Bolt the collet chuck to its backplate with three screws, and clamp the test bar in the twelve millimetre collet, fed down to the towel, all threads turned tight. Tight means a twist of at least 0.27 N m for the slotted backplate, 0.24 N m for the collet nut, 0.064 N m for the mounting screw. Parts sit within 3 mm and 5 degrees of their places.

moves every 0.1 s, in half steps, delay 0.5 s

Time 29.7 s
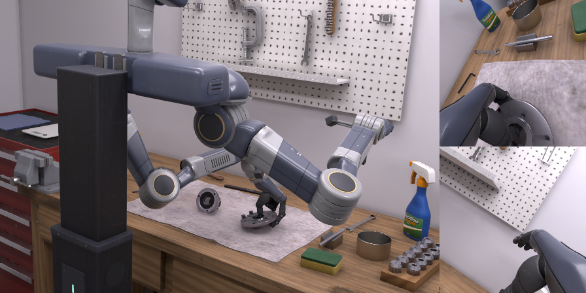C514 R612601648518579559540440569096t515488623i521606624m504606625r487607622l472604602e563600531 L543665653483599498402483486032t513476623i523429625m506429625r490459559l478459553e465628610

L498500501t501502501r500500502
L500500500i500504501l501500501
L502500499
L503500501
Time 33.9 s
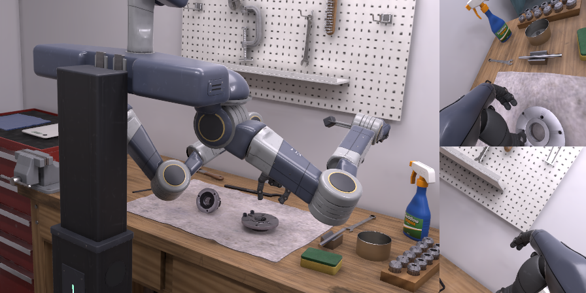C514 R609602649515580558537441572080t515499624i524591626m506595625r490540567l479539560e563600531 L545645656486599498402486484050t515486625i524421625m506420625r490460566l479461560e472622610

R420530532484468498500i500501500e518494534 L451440561505486481500
R420532532484466498500e518496540 L446462569505488481500
R418532533486466497500e518496544 L439482579506486483500
R418532533486468497500e520492548 L435494585506486483500
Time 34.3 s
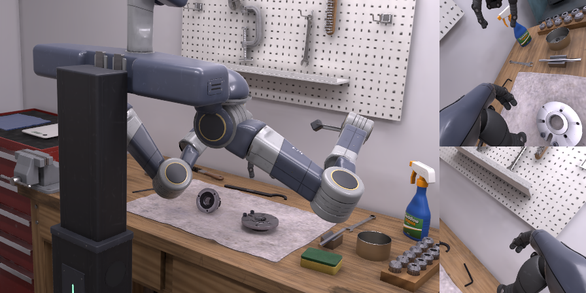C514 R593609655505585552519448583066t515507624i524588626m506589625r490540566l479539560e565600534 L537629666498600501403499475050t515486625i524421625m506420625r490460566l479461560e473621611

R418532531484468498500 L433500585506486483500
R418532533484468498500 L435500585506486483500e500508537
R418532533486468497500 L435500585507488480500e501502540
R420532532486468497500 L433500585507488480500e501502545
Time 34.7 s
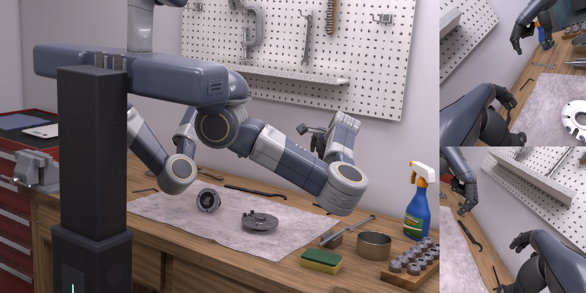C514 R576617662495591541496458591068t515505624i524588626m506589625r490540566l479539559e569599542 L527618681513599506407514465050t515486625i524421625m506420625r490460566l479461560e476619616

R420532532484468498500 L433500585506486483500e499502550
R417532534484468498500 L435502585506486483500e498500555
R417534534486468497500 L435506585505486481500e496500554
R418534531486468497500 L436512582505486481500e492500551
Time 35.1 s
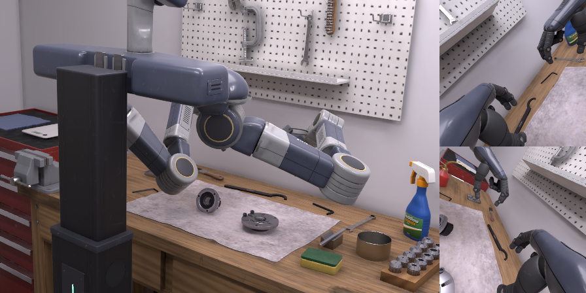C514 R558624669488595528472470591068t515505624i524588626m506589625r490540566l479539559e573597553 L514618700525596512414528457050t515486625i524421625m506420625r490460566l479461560e475622624

R418532531486468497500 L437524579508486482500e488504546
R416532532486468497500 L440536576508486482500e484508541
R418532533486468497500 L444542570506486483500e480508536
R418532533484468498500 L450542563504488483500e481506534
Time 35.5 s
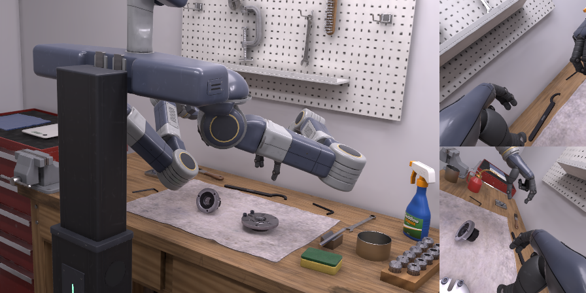C514 R538633676484598511447482583068t515505624i524588626m506589625r490540566l479539559e574595575 L498618722538590521426543449050t515486625i524421625m506420625r490460566l479461560e475622638

R423530529487470499500 L462532546504490488500e486504525
R433528525488474498500 L477520529503494492500
R448520517493482499500 L489508511
R467512509496488500500 L496502502502498499500
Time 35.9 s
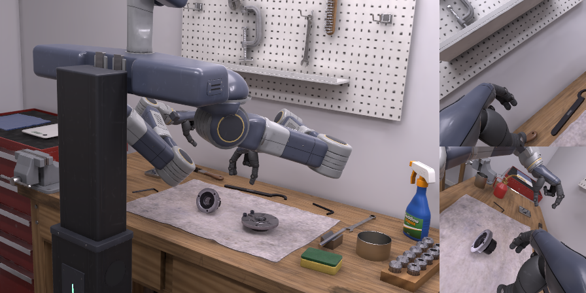C514 R522640682485599498430491571068t515505624i524588626m506589625r490540566l479539559e571595590 L487624737547584528436554445050t515486625i524421625m506420625r490460566l479461560e473623645

R486504503497494499500
R496500500
hold
hold
